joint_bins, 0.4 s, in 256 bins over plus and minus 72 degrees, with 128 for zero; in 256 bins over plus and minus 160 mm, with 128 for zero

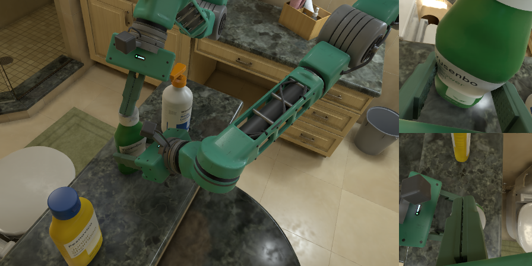R joints -5 13 6 112 145 109 -49, 589 -188 1219, 65 5 -76, 27 -95 16, 0. L joints -21 47 15 15 87 -86 110, 568 -201 1098, -12 -86 -50, -99 14 0, 61. Torso joints 586. Camera 907 61 1646, -63 -20 -75, -42 90 12

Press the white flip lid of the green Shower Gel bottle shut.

128 131 133 128 121 141 121 98 128 129 127 128 128 128 127 249 129
